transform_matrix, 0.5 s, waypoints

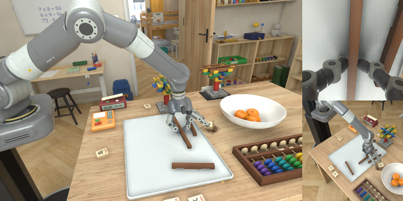R 688 -154 31, 6 -2 -100, 96 -28 6, 12, tips 0 -19 176, 30 125 157, 0 17 179, -30 125 157. Base. Camera 276 -743 552, 37 81 -45, 89 -44 -7
matrix: 0.278 0.959 0.057 0.688 0.961 -0.278 -0.016 -0.154 0.001 0.059 -0.998 0.031; gripper: 0.012; thumb: 0.000 -0.019 0.176; index: 0.030 0.125 0.157; middle: 0.000 0.017 0.179; ring: -0.030 0.125 0.157
base: 0.000 0.000 0.000

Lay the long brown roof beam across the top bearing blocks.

matrix: 0.278 0.959 0.058 0.689 0.961 -0.278 -0.016 -0.154 0.001 0.060 -0.998 0.068; gripper: 0.000; thumb: 0.000 -0.002 0.169; index: 0.030 0.110 0.169; middle: 0.000 -0.010 0.166; ring: -0.030 0.110 0.169
